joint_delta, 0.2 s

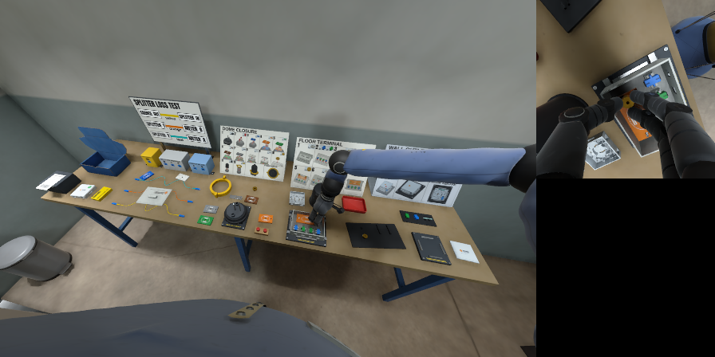R joints 85 28 -111 109 -68 -12 15, 639 -67 65, 0 2 -100, -91 42 1, 8, tips 0 -16 177, 15 16 177, -15 15 177. Torso joints 885. Base. Camera 133 20 850, 64 22 -74, 32 -95 0

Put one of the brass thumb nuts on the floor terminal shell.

R481507525500480491737492t500503499i500498500m500499500
